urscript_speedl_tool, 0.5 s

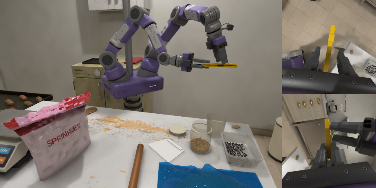R 330 205 932, 92 7 -39, 8 -100 1, 16. L 399 185 925, 38 92 4, 9 0 -100, 47. Camera 457, -1 36 93, 100 3 0

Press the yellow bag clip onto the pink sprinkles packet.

speedl(in_tool([-0.090, -0.027, -0.097, 0.09, -0.45, 0.06]), a=5) # right
rq_move(255) # right
speedl(in_tool([0.060, -0.016, -0.078, 0.00, 0.00, 0.00]), a=5) # left
rq_move(127) # left
